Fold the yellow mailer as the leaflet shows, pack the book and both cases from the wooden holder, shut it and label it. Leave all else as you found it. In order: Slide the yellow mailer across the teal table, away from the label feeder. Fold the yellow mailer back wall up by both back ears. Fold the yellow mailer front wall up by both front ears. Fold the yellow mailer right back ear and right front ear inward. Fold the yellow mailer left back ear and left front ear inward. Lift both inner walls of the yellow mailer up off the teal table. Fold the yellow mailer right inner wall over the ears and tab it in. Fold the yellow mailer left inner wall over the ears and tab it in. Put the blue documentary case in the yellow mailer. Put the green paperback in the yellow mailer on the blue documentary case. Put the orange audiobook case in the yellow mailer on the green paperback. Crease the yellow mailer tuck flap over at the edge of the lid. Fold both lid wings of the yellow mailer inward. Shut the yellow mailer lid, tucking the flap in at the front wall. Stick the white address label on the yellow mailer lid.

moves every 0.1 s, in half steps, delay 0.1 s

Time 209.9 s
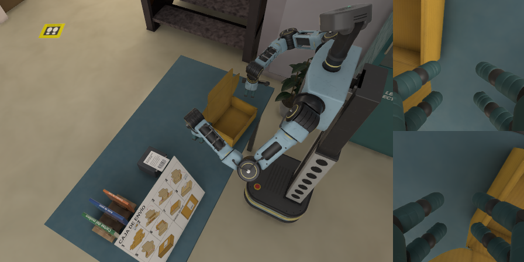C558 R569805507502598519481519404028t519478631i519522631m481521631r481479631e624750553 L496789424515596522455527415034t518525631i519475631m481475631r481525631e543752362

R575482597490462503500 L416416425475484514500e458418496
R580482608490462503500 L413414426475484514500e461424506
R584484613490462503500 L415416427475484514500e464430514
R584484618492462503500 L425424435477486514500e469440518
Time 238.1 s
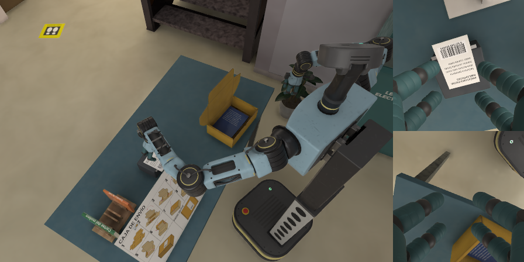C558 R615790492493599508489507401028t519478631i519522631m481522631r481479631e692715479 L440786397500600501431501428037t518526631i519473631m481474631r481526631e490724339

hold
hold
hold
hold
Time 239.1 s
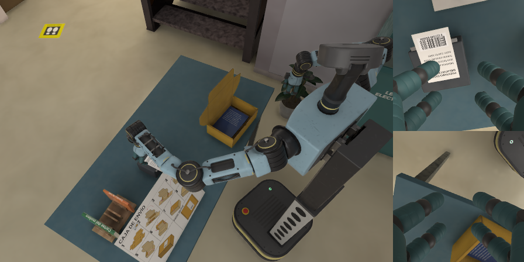C558 R615790492493599508489507401028t519478631i519522631m481522631r481479631e692715479 L435786394501600500434500425037t518526631i519473631m481474631r481526631e490725341

hold
hold
B501503501
B503511505
B506523511
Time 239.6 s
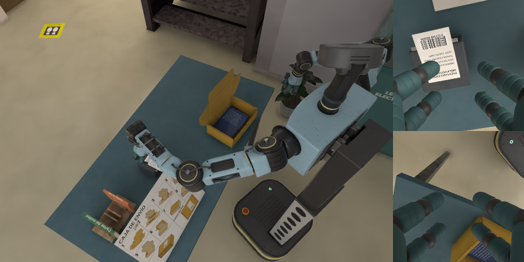C558 R614790492493599508489507401028t519478631i519522631m481522631r481479631e690715479 L434786394500600500434500425037t518526631i519473631m481474631r481526631e488725340

B509535518
L490506492 B511545523
B513553527
B514559529
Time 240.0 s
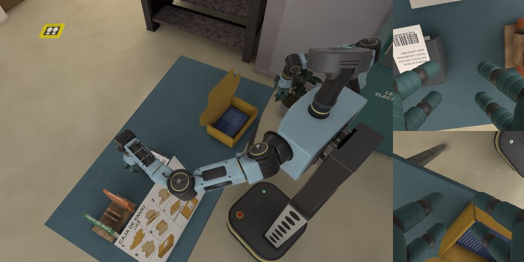C558 R594790486492599507495507400028t519478631i519522631m481522631r481479631e667715476 L419786377501600500438500421037t518526631i519473631m481474631r481526631e475725325

B515561530
B515561530
B514557528
B513552526
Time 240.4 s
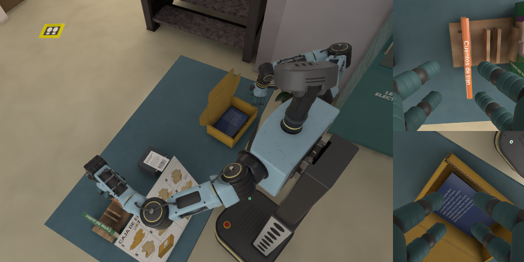C558 R561790472492599507504507400028t519478631i519522631m481522631r481479631e636715469 L396787349501600500445500416037t518526631i519473631m481474631r481526631e457725301

B511543522
B508533517
L507494503499500502500 B505521510
hold
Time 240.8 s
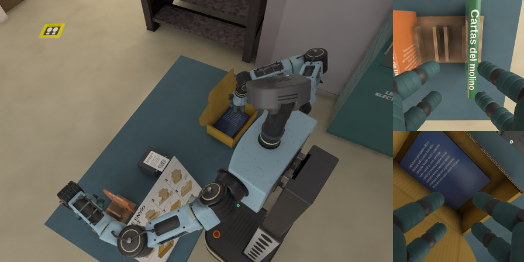C558 R539789460492599507509507401028t519478631i519522631m481522631r481479631e618715463 L382787328501600500450501413037t518526631i519473631m481474631r481526631e447724287

hold
hold
hold
hold
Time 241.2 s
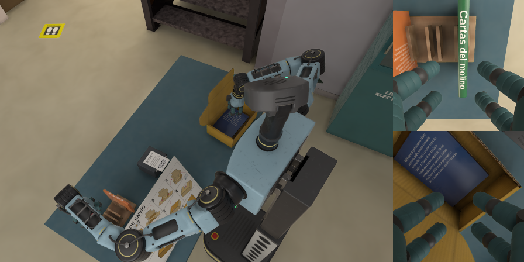C558 R540790461491599506509507401028t519478631i519522631m481522631r481479631e617715463 L383786328500600500451500413037t518526631i519473631m481474631r481526631e447725287

hold
hold
hold
hold
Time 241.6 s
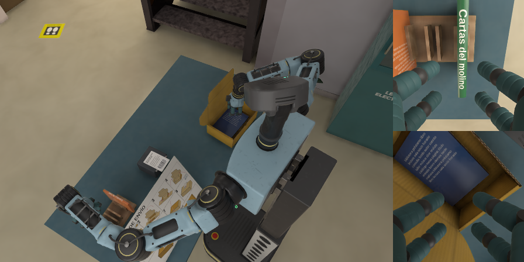C558 R539790460492599507510507401028t519478631i519522631m481522631r481479631e617715463 L382787327500600500451500413037t518526631i519473631m481474631r481526631e447725287

L503520497
L503546493500498500500t500499500i500502500m500502500
L503576488t500495499i500508498m500508498r500493499
L503592486499496502500t500499500i500501500m500501500r500499500
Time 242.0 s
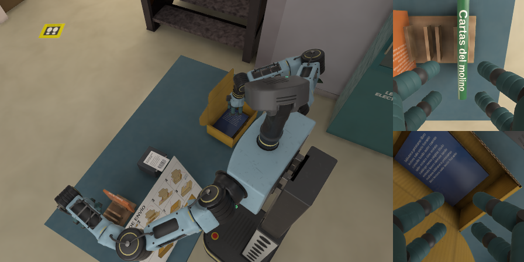C558 R539790460492599506510507401028t519478631i519522631m481522631r481479631e617715463 L382791327500600500451500413036t518526631i519474631m481475631r481526631e447726288

L504596489t500499500i500499500r500499500
L505590493t500497501i500502501m500502501r500498501
L503576497t500496499i500506499m500506499r500495499
L503560499t500497500i500503500m500503500r500497500
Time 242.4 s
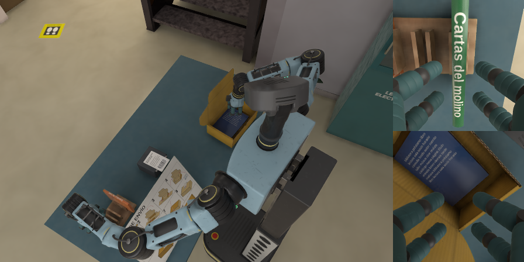C558 R539790460492599506510507401028t519478631i519522631m481522631r481479631e617715463 L382806326500600500452500412029t518523631i519477631m481477631r481523631e448732291

L503538497t500494498i500508498m500508498r500493498
L503518499t500500501i500499500m500499500r500500501
hold
Lt500497501i500503501m500503501r500498501
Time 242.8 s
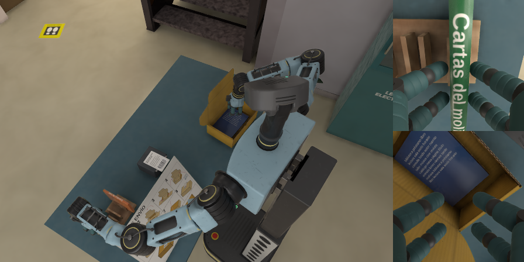C558 R539790460492599506510507401028t519478631i519522631m481522631r481479631e617715463 L383812326500600500452500412021t518519631i519482630m481482630r481519630e448734293

Lt500495500i500503501m500503501r500496501
Lt500494499i500504500m500504500r500495500
Lt500494500i500505500m500505500r500495500
Lt500499500i500505500m500505500r500494500
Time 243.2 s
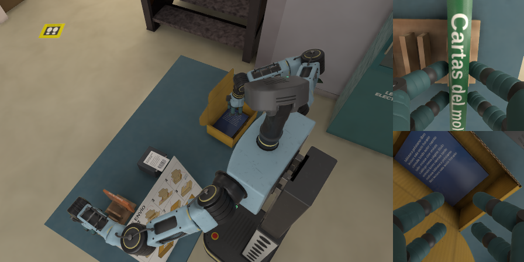C558 R539790460492599506510507401028t519478631i519522631m481522631r481479631e617715463 L383812325500600500452499412015t518515631i519484631m481484631r481516631e448734293

Lt500499499i500502499m500502499r500498499
Lt500493497i500510496m500509496r500490496
Lt500487494i500517492m500517492r500481491
Lt500485493i500522489m500522489r500477488
Lr500478489
hold
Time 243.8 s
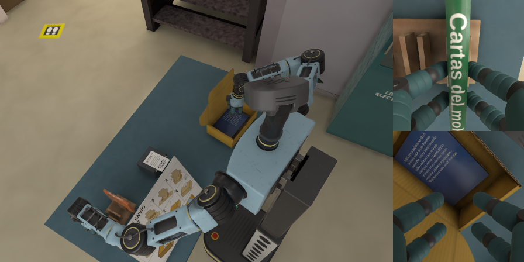C558 R539790460492599506510507401028t519478631i519522631m481522631r481479631e617715463 L382812326500600500452499412011t518513630i519486631m481486631r481513631e448734293

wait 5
L503496499
hold
hold
hold
L503480499
L503462499
L503432499
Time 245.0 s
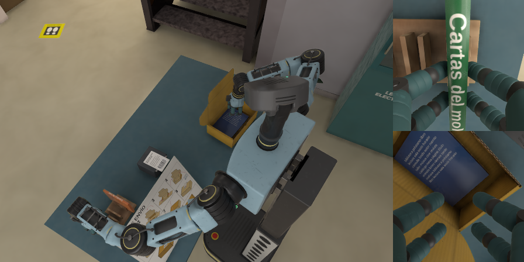C558 R539790460492599506510507401028t519478631i519522631m481522631r481479631e617715463 L382810325500600500452499412011t518513630i519486631m481486631r481513631e448733291

L503408499
L497386501
L491374505
L485368511
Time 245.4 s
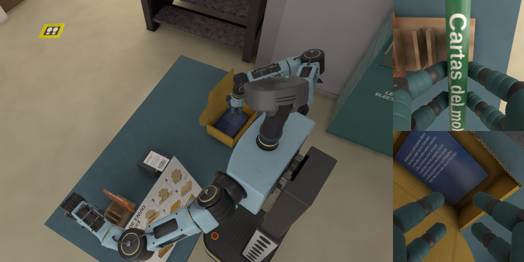C558 R539790460492599506510507401028t519478631i519522631m481522631r481479631e617715463 L382794326499600500452499412011t518513630i519486631m481486631r481513631e448727287

L479368515
L477382514e481460527
L480402511e482466527
L489434506
